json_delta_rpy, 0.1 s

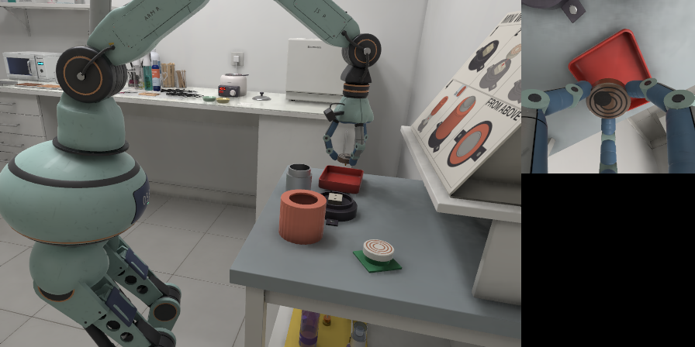R 570 -45 77, 0 -1 -100, -8 100 -1, 43, tips 0 -29 145, 26 15 145, -25 15 145. Base. Camera 252 -881 356, 11 93 -36, 99 -11 3

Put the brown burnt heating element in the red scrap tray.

{"arm": {"position": {"x": 0.6, "y": 1.2, "z": 0.0}, "grip": 0.20}}
